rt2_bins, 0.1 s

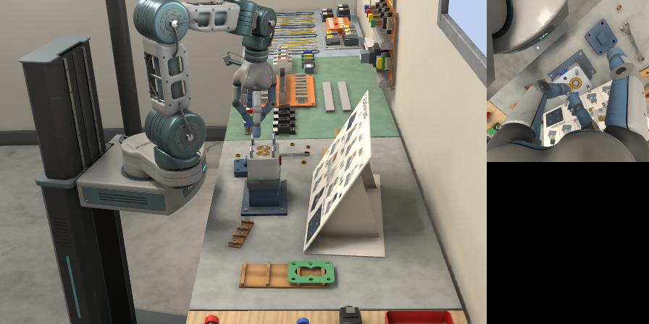R 316 121 1043, -9 -1 -100, 93 35 -9, 5, tips 0 -11 157, 97 0 156, 0 13 157, -97 0 156. Base. Camera 767 -1436 1713, -27 86 -44, 96 27 -5

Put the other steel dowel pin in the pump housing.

0 127 126 115 127 129 121 255 128 128 128 128 128 128 128 128 128 128 128 128 128 128 128
